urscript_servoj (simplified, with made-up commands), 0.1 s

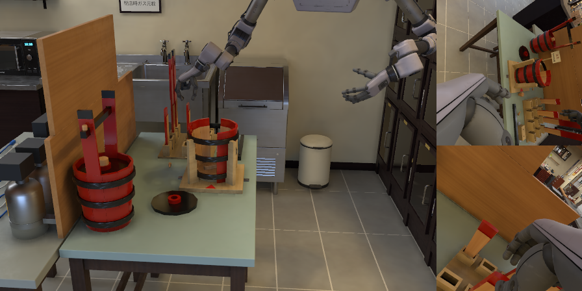R joints -20 31 106 -8 -80 86, 328 -516 245, 0 0 -100, 30 -96 0, 32, tips 15 23 124, 23 70 125, 5 70 126, -11 40 66, -27 38 59. L joints -28 40 128 90 -60 55, 278 163 363, -30 -95 -8, -72 17 67, 96, tips 15 12 123, 26 -105 124, 5 -106 125, -16 -106 122, -40 -102 103. Torso joints 786. Base. Camera 2117 345 795, -86 -35 -37, -37 93 0
right: servoj([-0.3432, 0.5438, 1.8489, -0.1332, -1.3947, 1.5055])
right: rq_move(170)
right: set_thumb([0.015, 0.023, 0.124])
right: set_index([0.023, 0.070, 0.125])
right: set_middle([0.005, 0.070, 0.126])
right: set_ring([-0.011, 0.040, 0.066])
right: set_little([-0.027, 0.038, 0.059])
left: servoj([-0.4864, 0.6966, 2.2316, 1.5667, -1.0489, 0.9592])
left: rq_move(0)
left: set_thumb([0.015, 0.012, 0.123])
left: set_index([0.026, -0.105, 0.124])
left: set_middle([0.005, -0.106, 0.125])
left: set_ring([-0.016, -0.106, 0.122])
left: set_little([-0.040, -0.102, 0.103])
set_torso([0.786])
set_base([0.000, 0.000, 0.0000])

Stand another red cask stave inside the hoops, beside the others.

right: servoj([-0.4019, 0.5833, 1.8592, -0.1106, -1.3624, 1.5521])
right: rq_move(169)
right: set_index([0.022, 0.070, 0.125])
right: set_ring([-0.012, 0.040, 0.066])
left: servoj([-0.4862, 0.6975, 2.2314, 1.5674, -1.0475, 0.9593])
